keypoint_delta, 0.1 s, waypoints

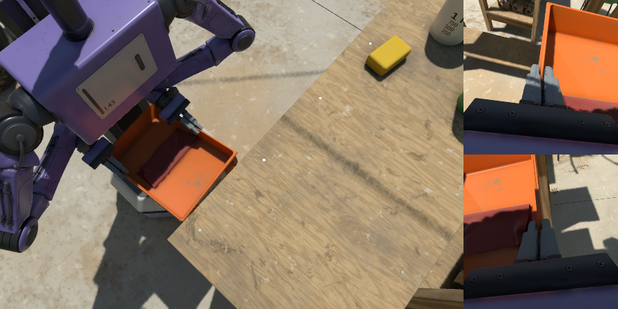R -392 1018 324, 72 43 -55, -60 0 -80, 8. L -155 1000 465, 72 43 -55, -60 0 -80, 8. Camera 1683, -4 94 35, 100 4 0

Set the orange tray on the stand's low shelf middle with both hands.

R500537500495499493505499506 L500532500505499506495499493
